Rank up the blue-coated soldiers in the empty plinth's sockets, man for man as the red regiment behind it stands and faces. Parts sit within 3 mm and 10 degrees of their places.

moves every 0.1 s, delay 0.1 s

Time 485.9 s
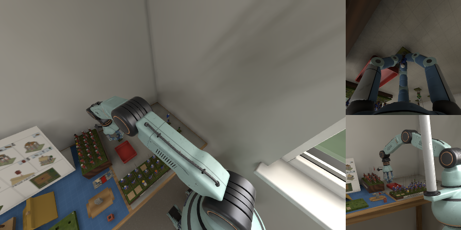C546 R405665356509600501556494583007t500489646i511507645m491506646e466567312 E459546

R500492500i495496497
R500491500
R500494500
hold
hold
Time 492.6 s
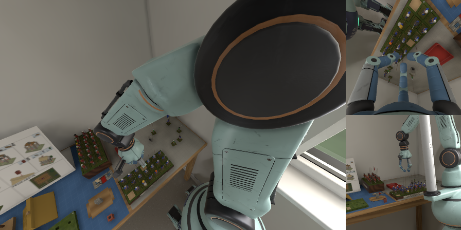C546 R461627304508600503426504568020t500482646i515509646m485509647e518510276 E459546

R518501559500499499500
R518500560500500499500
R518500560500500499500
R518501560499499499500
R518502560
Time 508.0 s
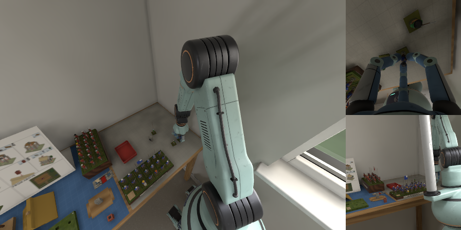C546 R509665357500600500598500478014t500487647i513508647m485509647e517526315 E459546

Rt500506500i495497500m504498500
Rt500502500i499499500m505498500
Rt500503498i496497497m503499498
Rt500506496i491494494m507496495
Rt500507496i489493494m508496495
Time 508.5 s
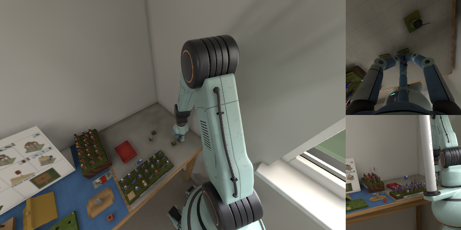C546 R509665357500600500598500478007t500492647i511507647m489506647e517526315 E459546

R500498500m507497496
R500495500
R500492500i491494495m506499498
R500491500
R500494500
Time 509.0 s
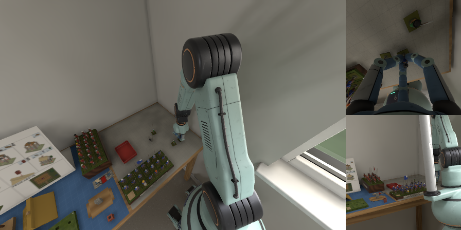C546 R509662357500600500598500478005t500493646i510506647m490505646e518524313 E459546

hold
hold
R500491500
R499480499500498500500
R496464495500492500500
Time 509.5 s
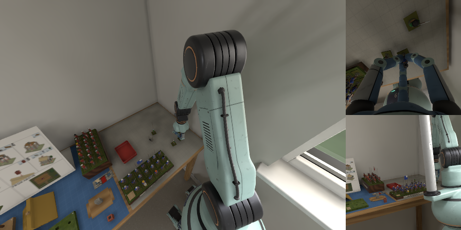C546 R509657356500600500598500479005t500493646i510506647m490505646e519522309 E459546

R492451490500484500500i491493494m507500497
R487444484500473500500
R484444479500465500500
R482451477500461500500
R481462477500459500500
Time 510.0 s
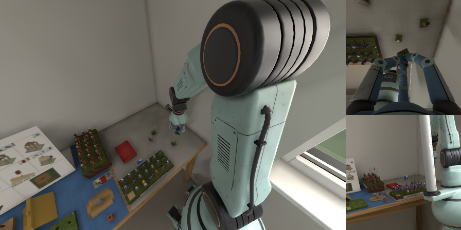C546 R503631349500600501597500524005t500493646i511506647m490506646e523512289 E459546

R480478477500459500500
R480491476500459500500
R481498477500459501500
R481500476499459501500
R481500476500459501500
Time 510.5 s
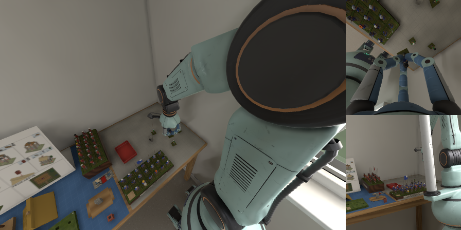C546 R493623335499600502552499586005t500493646i511506647m490506646e528508274 E459546

R481501476500459501500t501505498i489494494m505500498
R481500477499460501500
R482500477499460501500
R482500477499459501500
R481500476499459501500
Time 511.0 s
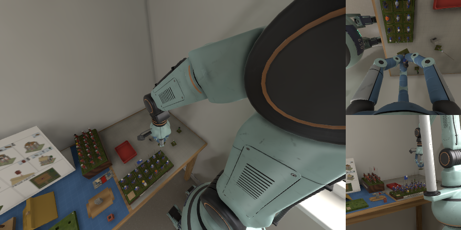C546 R482623322497600501477499597005t500493646i511506647m490506646e530507271 E459546

R481500476499459502500
R481500476499459502500
R481500477499460501500
R481500477499460501500
R481500477499459501500
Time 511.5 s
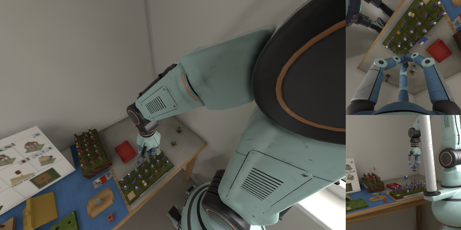C546 R471623307497600497411498546005t500493646i511506647m490506646e530507271 E459546

R481500477499459501500
R481500477499460501500
R481500477498460501500
R481500477498460501500
R480500476499459500500
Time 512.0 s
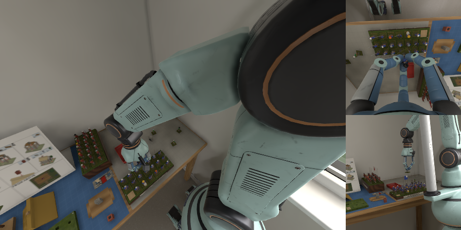C546 R460623294500600494405498470005t500493646i511506647m490506646e525508273 E459546

R481503476499459500500
R481508476498459500500
R481519477498460500500
R481530477499461500500
R484542480499466500500
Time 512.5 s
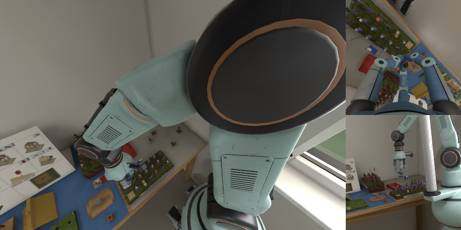C546 R451629282505600494446498416005t500493646i511506647m490506646e515510275 E459546

R488549485499474501500
R493547491499485501500
R498541496500493501500
R500529499
R500517500
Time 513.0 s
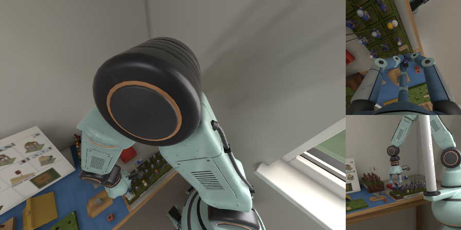C546 R446653276507600495478497402005t500493646i511506647m490506646e494519277 E459546

R500507500
Rt501504497i489493493m505500498
hold
hold
R501501500500503500500
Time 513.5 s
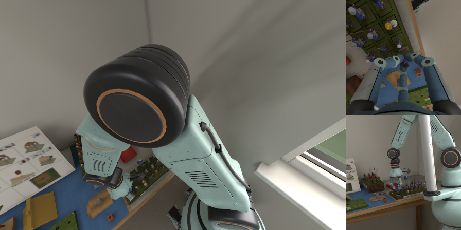C546 R446656276506600496478497403005t500493646i511506647m490506646e490521277 E459546

R503503499501506500500
R502505499
R501505499
R500505500500501500500
R499504500
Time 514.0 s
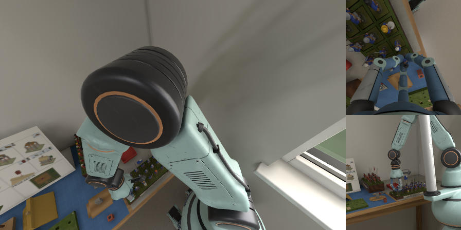C546 R447658276506600496473498404005t500493646i511506647m490506646e489522277 E459546

R499504499
R499503499
R499503500
R500503500
hold
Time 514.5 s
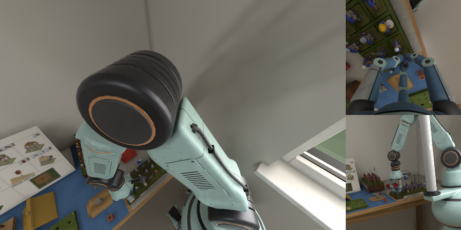C546 R446660276506600496472498404005t500493646i511506647m490506646e487523278 E459546

hold
hold
Rt500502499i494496497m502500499
Rt500501500i499500500m501500500
Rt500498500i502501500m498501500
Rt500496500i503502500m496502500
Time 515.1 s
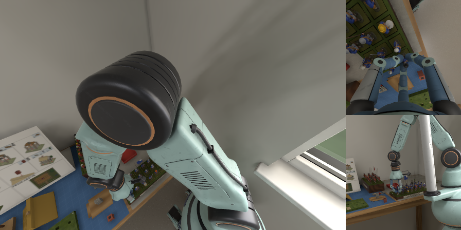C546 R447660276506600496472498404006t500492646i511506647m490506646e487523278 E459546

Rt500491500i505503499m494504500
Rt500491500m494504500
Ri502501500m498501501
Rm500500501
R500496500t500499501
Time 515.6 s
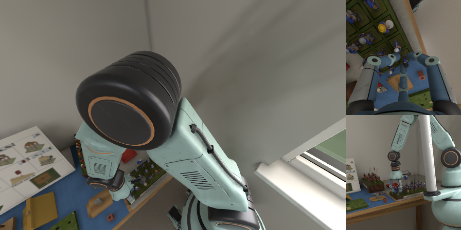C546 R447660276506600496472498404021t500483646i516509646m484510646e487523278 E459546

R500488500
R500474500
R500459501
R500451504500504500500
R499452509500510500500
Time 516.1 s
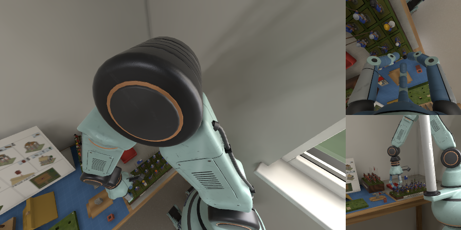C546 R447646276506600496471498404020t500482647i516509647m485509647e500516276 E459546

R498461516501519500500
R498476524502529501500
R498489529502535501500
R497497531502538501500
R497500531503538501500
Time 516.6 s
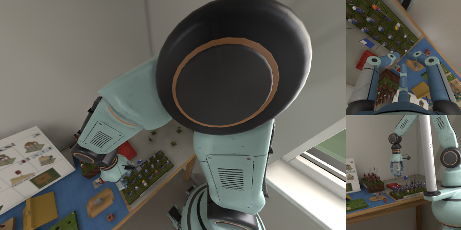C546 R446632288502600496429499429020t500482647i516509647m485509647e509512277 E459546

R498500529503535500500
R498500523503528500500
R498500516502519500500
R499501508501511500500
R500501503
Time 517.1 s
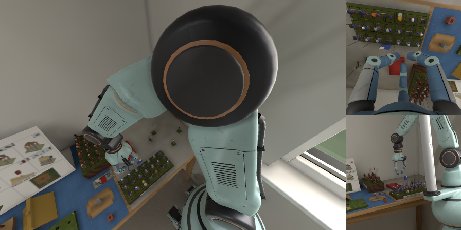C546 R444631300500600499404500472020t500482647i516509647m485509647e508513280 E459546

hold
hold
R504494495t500495500i505503500m495503500
R509486489t500483500i515509500m485509500
R518476480t500477500i523513500m477513500
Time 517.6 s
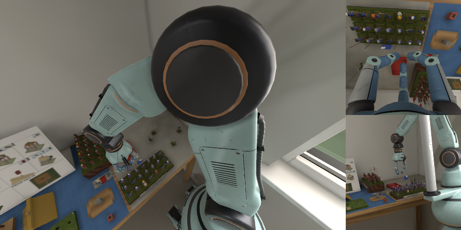C546 R445631300500600500403500476022t500481647i516509647m484509647e509513279 E459546

R525469472t500479500i519511500
R529472469
R527480470
R520490478
R512497486
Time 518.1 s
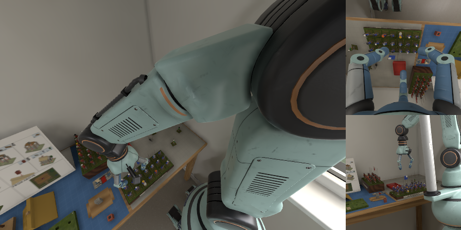C546 R457617286499600500403499476072t500456647i538522647m462522647e529507272 E459546

R505500493
hold
hold
hold
hold
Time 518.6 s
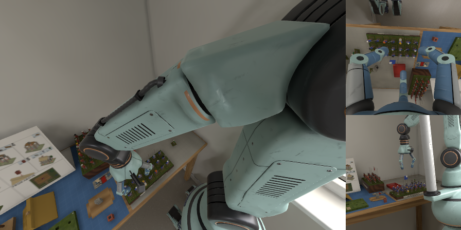C546 R461617282500600500403500476074t500455647i539522647m461522647e533507271 E459546

hold
hold
hold
hold
hold
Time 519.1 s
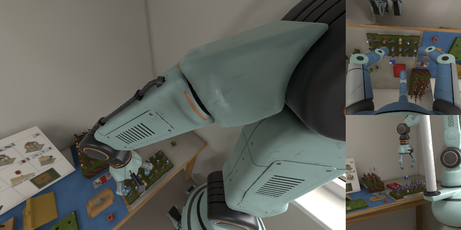C546 R461617282500600500403500476074t500455647i539522647m461522647e533507271 E459546

hold
hold
hold
hold
hold
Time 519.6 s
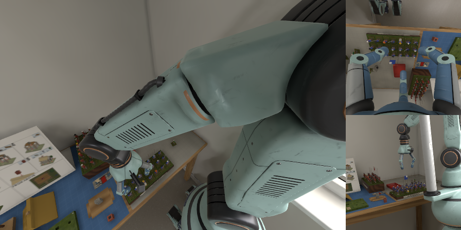C546 R461617282500600500403500476074t500455647i539522647m461522647e533507271 E459546

done
